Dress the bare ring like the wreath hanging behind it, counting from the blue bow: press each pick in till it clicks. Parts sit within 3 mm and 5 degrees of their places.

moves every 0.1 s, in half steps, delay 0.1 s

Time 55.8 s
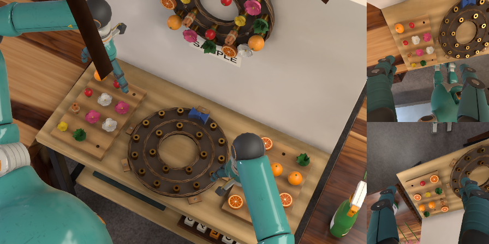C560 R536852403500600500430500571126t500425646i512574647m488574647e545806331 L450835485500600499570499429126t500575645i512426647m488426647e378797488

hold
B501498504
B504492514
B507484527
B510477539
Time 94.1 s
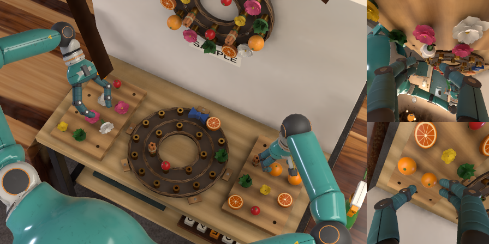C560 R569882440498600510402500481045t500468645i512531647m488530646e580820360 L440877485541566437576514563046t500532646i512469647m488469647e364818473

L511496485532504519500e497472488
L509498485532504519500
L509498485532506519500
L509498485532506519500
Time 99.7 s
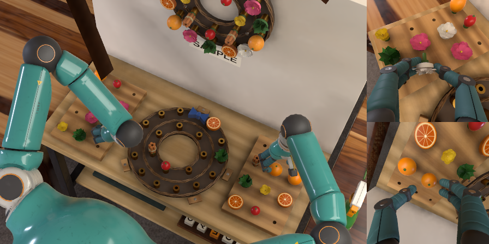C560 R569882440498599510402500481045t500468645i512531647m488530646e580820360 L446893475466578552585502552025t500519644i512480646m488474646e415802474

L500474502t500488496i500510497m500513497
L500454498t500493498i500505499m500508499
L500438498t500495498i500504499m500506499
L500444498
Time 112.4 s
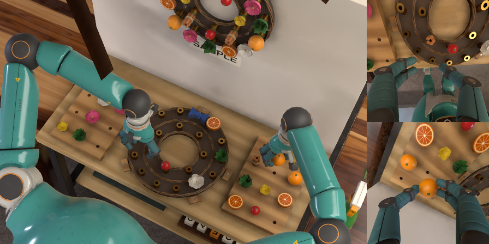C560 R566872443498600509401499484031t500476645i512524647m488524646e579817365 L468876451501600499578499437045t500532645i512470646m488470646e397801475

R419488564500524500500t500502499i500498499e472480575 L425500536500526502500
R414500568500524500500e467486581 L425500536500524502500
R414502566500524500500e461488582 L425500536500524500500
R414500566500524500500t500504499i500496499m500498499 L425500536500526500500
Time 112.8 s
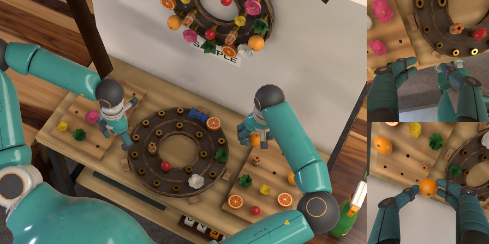C560 R549869456500600509400500502032t500475645i512524646m488524647e571813382 L451876458501600500564499423045t500532645i512470646m488470646e377806473

R414500568500524500500t500506499i500495499m500497499 L425500536500526502500
R414500568502524501500m500496499 L425500536500526502500
R414500568502524501500t500506498i500494499e437492574 L426502534500526500500
R414500566500524500500 L439508528500524500500
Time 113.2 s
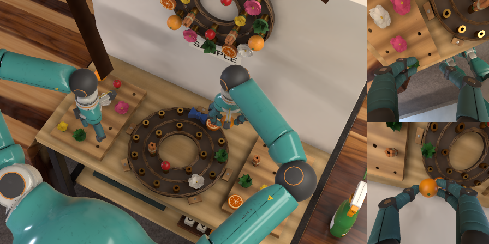C560 R530869471501600510402499520031t500476645i512524646m488524646e559812400 L435876466501600500548500412045t500532645i512470646m488470646e358812467

R414500566500524500500t500505499i500495499 L454516520500522500500
R416500567502524500500t500504499m500497499 L476526512
R418502565502524500500i500496499 L495528503
R431508553500522502500e420508550 L502522500
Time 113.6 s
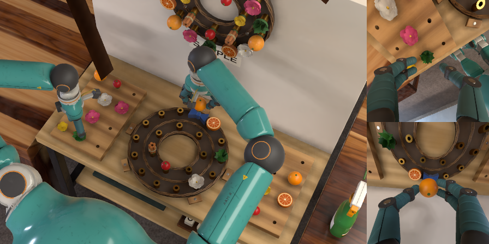C560 R511869485504600509407500538031t500476645i512524646m488524646e540813415 L426880470501600500537499407045t500532645i512470646m488470646e352815464

R448516540500518502500t500504499e437510535 L500512500
R473524522502510500500
R491530506
R502522500 L502500500
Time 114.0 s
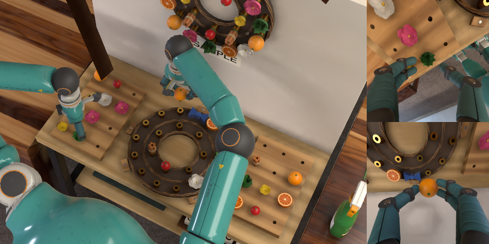C560 R501873493504600509412500548031t500475645i512524646m488524646e531816420 L426883470501600500537500407045t500532645i512470646m488470646e352816464

R504512499
hold
R500502500
hold
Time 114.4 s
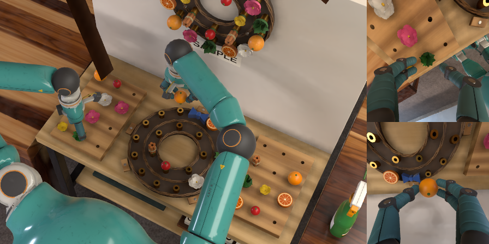C560 R502876493504599509412499548031t500475645i512524646m488524646e532817420 L426883470501600500537500407045t500532645i512470646m488470646e352816464

hold
R500518500 L500516500500502502500
R500538500 L498534499
R500544502 L498540500
R500536502t500506498i500495499m500496499 L500534500t500496500i500503500m500503500
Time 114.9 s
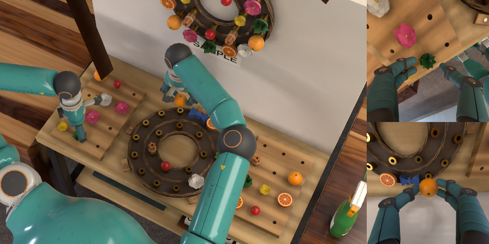C560 R502882493504599509412499547031t500475645i512524646m488524646e533820421 L426888470500600500536500407045t500532645i512470646m488470646e353817465

R500530500500502500500t500513496i500490497m500491497 L500526500t500495500i500504500m500504500
R500526500t500520492i500484495m500485495 L500518500t500495500
R500526500t500521492i500482495m500484495e500506502 L500512500t500495500i500504500m500504500e504496501
R500526500 L500506500t500498499i500501500m500501500
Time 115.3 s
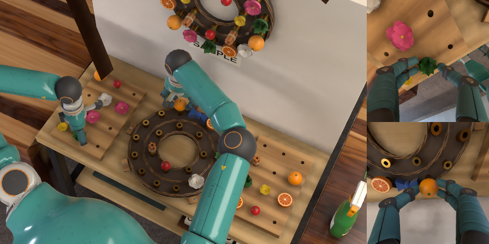C560 R502888493504600509412499548029t500477645i512523646m488523646e533823421 L426893470500600500536500407036t500527645i512473646m488474646e354817466

R498524500 L500502500t500490497i500507499m500507499
R498526500i500484495 Lt500482493i500514496m500513496
R500526500t500519493 Lt500480493i500516496m500516496
R500524500m500486496 Lt500482494
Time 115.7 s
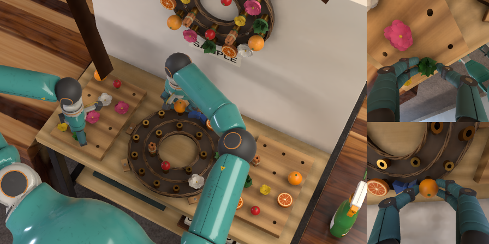C560 R502890493504599510412499548028t500477644i512523646m488523645e533824421 L426893469500600500536500407031t500523644i512475646m488476646e354817466

R500516500 Lt500484495i500514496m500514496
R500510500t500516495i500488497m500489497 L500498502t500485496i500512497m500512497
R500506500t500505498i500496499m500496499 L500486502t500486496i500511497m500511497
R500504500t500499500i500501500m500501500 L500470502t500487496i500510497m500510497
R500496500t500498500i500502500m500502500 L500440502t500489497i500509498m500509498
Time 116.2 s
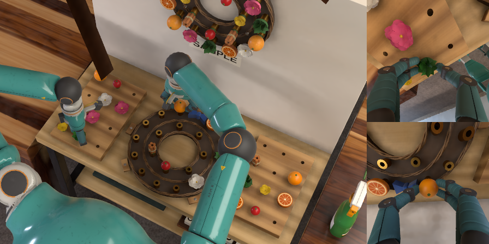C560 R502890493504599509412499548030t500476644i512523646m488523646e533824422 L426891469500600500536500407031t500524645i512475646m488476646e353817465

R500484500t500497500i500503500m500503500 L502416501t500490497i500508498m500508498
R500452500t500497500i500503500m500503500 L517416504t500491497
R503426495t500497500i500504500m500504500 L535434509i500507498m500507498
R515440480499504502500t500496500i500504500e518460481 L552464518t500492497e552472524
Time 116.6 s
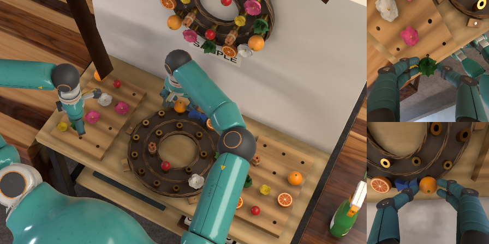C560 R502882493504599509412499548037t500472645i512526646m488527646e533820421 L428875470500600500536500407032t500524645i512475646m488476646e356813465

R531466461499508502500t500497501m500503501 L561490521t500492498
R547486440496510501500 L566500522
R556496428496510501500t500498501 L566502522t500490497
R559500423497512503500t500499500i500501500m500501500 L566500522
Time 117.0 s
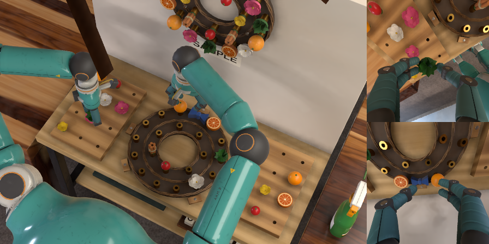C560 R509876483504600507415499553043t500469645i512530646m488530646e546814412 L442872475500600500536500407032t500525645i512476646m488476646e370809472

R558500421497512503500e572484434 L566500522
R558500421497512503500e563482432 L566500522
R557500423496512501500 L566500522
R559502423494512501500 L565500520
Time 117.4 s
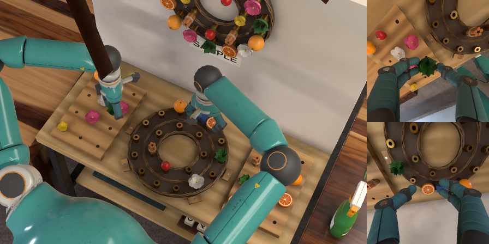C560 R522876465502600506421498561045t500468645i512530646m488531646e561811397 L456872480500600500536500407032t500525645i512476646m488476646e384807476

R559502423495512503500 L566500522
R559500423497512503500 L566500522
R559500423496512501500e541496419 L565500520e565496502
R559500423496512501500e534496417 L565500520
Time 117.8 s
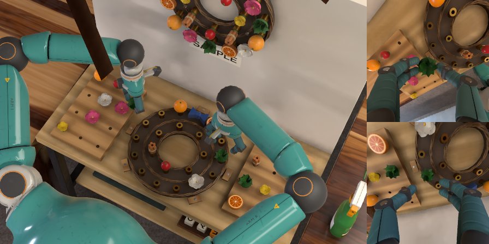C560 R535876448501600503427499568045t500468645i512530646m488531646e572811380 L471872485500600499536500407032t500525645i512476646m488476646e399808478

R555500426497512503500 L563500521
R546508437497510503500 L552508518
R534516454496508501500 L539514515
R519524477496506501500 L521524509
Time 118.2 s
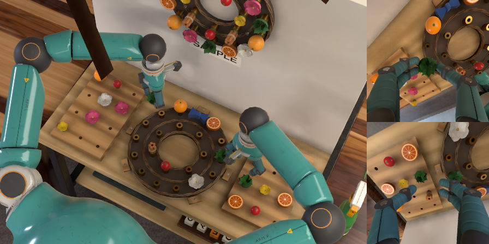C560 R546877433499600501432499574045t500468645i512530646m488531646e577813364 L483873490500600500536500407032t500525645i512476646m488476646e411809478

R507530494 L505530503
R500522500 L498524500
R498512500 L500512500
L500504500
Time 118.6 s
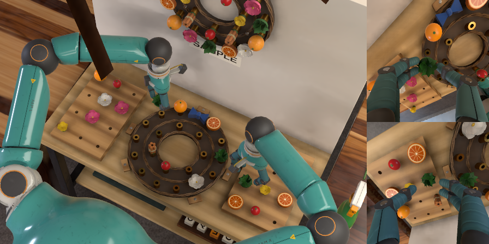C560 R547882432499600500434500575045t500468645i512530646m488531646e578815364 L484878490500600500536500407032t500525645i512476646m488476646e411812479

hold
hold
R500518500 L504518501502498500500
R500536500 L509536504
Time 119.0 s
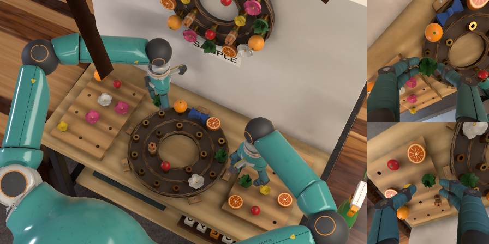C560 R547883432499600500434500575045t500468645i512530646m488531646e578815364 L485879490500600500536500407032t500525645i512476646m488476646e412812479

R500542500500500498500 L507542504
R500536500t500504500i500496500m500496500e500506508 L502538501t500487496i500510497m500510497
R500526500t500505500m500495500e500500502 L500532500t500478492i500517495m500517495
R500518500i500496500 L500526500t500473489i500521493m500521493
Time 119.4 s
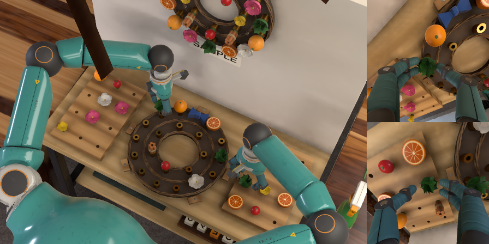C560 R547891431500600499434501575042t500470645i512529646m488529646e579817366 L486888491500600501537501407031t500524645i512476646m488476646e413816480

R500512500t500504500i500496500m500495500 L500524500
R502508500t500503500i500498500m500498500 L500526500
Rt500511497i500492498m500492498 L500526500t500475489i500520493
Rt500519493i500486496m500486496 L500528500t500476490m500520493
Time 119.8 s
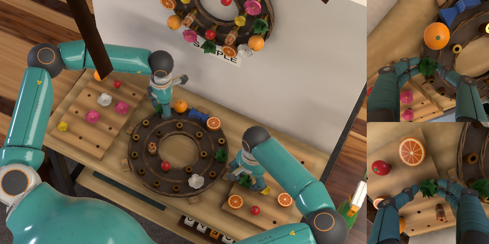C560 R548893431500600499434500575034t500474645i512526646m488525646e579818366 L486892491500600501537501407030t500523645i512476646m488476646e414818481

Ri500486496 L499528502
Rt500516494 L499524502t500475490i500519494m500519494
Rt500514496i500488497 L499518502t500474489i500520494m500520494
R500498502t500513496m500488497 L499510502t500479492i500516496m500516496
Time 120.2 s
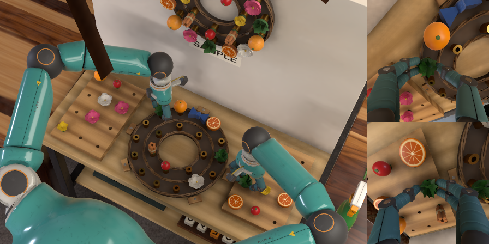C560 R547893431500600500434500575031t500476644i512525646m488524646e579818366 L486892491501600501537501407030t500523644i512477645m488477645e414818481

R500486502t500512496i500489497m500489497 L499508502t500493498i500506499m500506499
R500468502i500490498m500490498 L499504502t500501500i500499500m500499500
R500440500t500511497i500491498m500491498 L500498502t500502500i500498500m500498500e503492497
R496416501 L500484500t500502500i500497500m500497500
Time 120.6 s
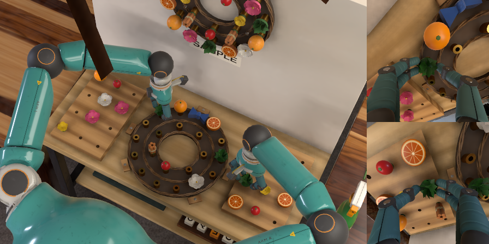C560 R548888431500600499434500575031t500476645i512524646m488524646e578815365 L486892491500600501537501407033t500526645i512475646m488476646e414818481

R475414500t500510497i500491498 L500452500
R451430500i500492498m500492498 L496426501t500503500i500497500m500497500
R428462502t500509497e483472529 L477432514500498500500t500504500i500497500m500497500
R414490504t500509498e479474540 L454452530500494500500i500497500m500497500
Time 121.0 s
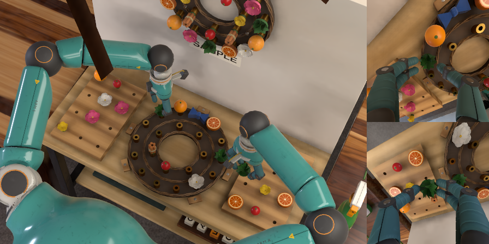C560 R540872432500600500434500575031t500476645i512524646m488524646e575809367 L485881491500600501537501407039t500528645i512472646m488473646e411812479

R408502505i500493498m500493498 L435474546500492500500t500503501m500497501
R408502503500500502500 L423492555498492500500i500498501
R408500503 L418500558498492500500
R408500503t500508498 L416500559500492500500e435502498
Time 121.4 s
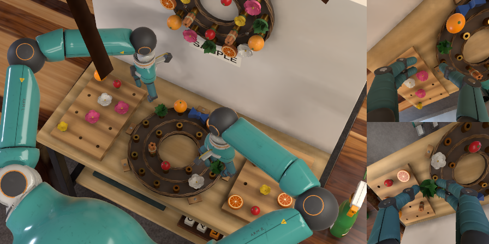C560 R520871432500600500434500575032t500475645i512524646m488524646e570806379 L470876501500600500542500409045t500532646i512470646m488469647e397812480

R408500503i500494499m500494499 L416500557500492500500e439502495
R408500503t500507498 L416500557500492500500e443506494
R408500503i500495499e449478557 L416502559500492500500e449508495
R412502502e446482555 L420502558500492500500
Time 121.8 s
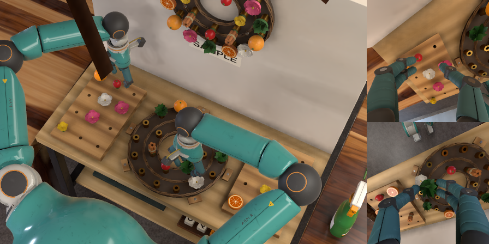C560 R500871433500600500434500575032t500475645i512525646m488524647e559801392 L451876514501600500548500412046t500532646i512469647m488469647e384813479

R426510502t500506498m500495498e456488544 L433508546500494500500
R447518501500500502500i500495499 L451516533500494500500
R471524501 L476524519
R492528502t500507498m500495499 L493530506
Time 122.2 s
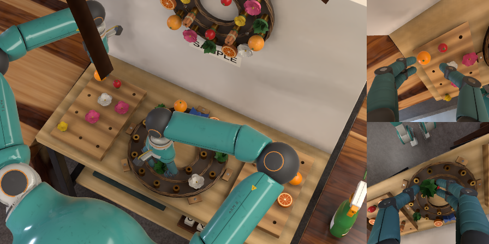C560 R485874433499600500434499575032t500475645i512525646m488524646e551801400 L438879523501600500552500415046t500532646i512469647m488469647e378816478

R500522500t500509498i500493499m500494499 L502522500
R502512500i500493498m500493498 L502512500
Rt500510497i500492498
R500502500t500508498i500493498m500493498 L500502500
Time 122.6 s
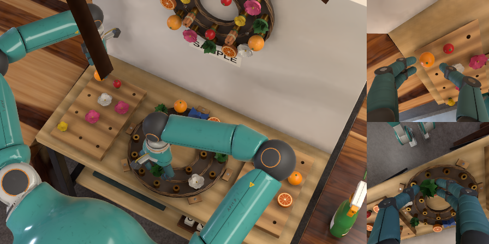C560 R485878433499600500434499575032t500475645i512524647m488524646e551802401 L438883523501600500552500415046t500532646i512469647m488469647e378817478

hold
Rt500507498i500494498m500494499
R500502500m500495499 L500502500
R495518495i500495499 L500510500
R491534490 L498518500500498502500
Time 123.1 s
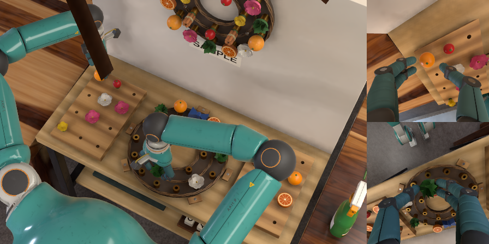C560 R485879433499600500434499575032t500475645i512524646m488524646e551803402 L438883523501600500552500415046t500532646i512469647m488469647e378817478

R492538494 L498528500
R498536499t500509497i500492498m500493498 L500532500t500495500i500505500m500504500
R500532500t500517494i500486496m500487496 L500526500m500505500
R500528500t500524491i500481494m500481494e496506507 L500518500t500494500i500506500m500505500
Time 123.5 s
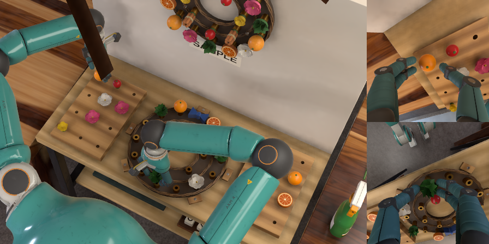C560 R484887432499600500434499575032t500475645i512525646m488524646e550807405 L437889523500600500553500415042t500530646i512471647m488471647e379819479

R500524500t500524491e498508507 L500512500t500498500i500501500m500501500
R500524500i500481494m500481494e500510506 L500508500t500493498i500505499m500505499
R500526500t500523491 Lt500488497i500509498m500509498
R500524500t500522491i500482494m500482494 Lt500489497
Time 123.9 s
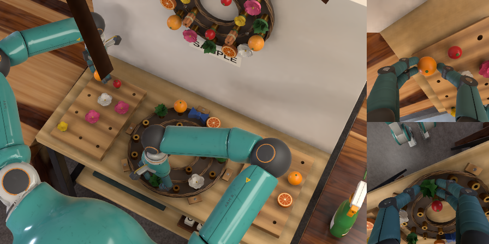C560 R484892432499600500434499575030t500476645i512524646m488523646e550808406 L438892523500600500553501415033t500525645i512475647m488474646e379820479

R498524500
Lt500492498i500506499m500507499
R500514498t500526490i500481494m500481494 Lt500494499i500505499m500505499
R500506498t500522493i500485496m500485496 L500498502t500495499
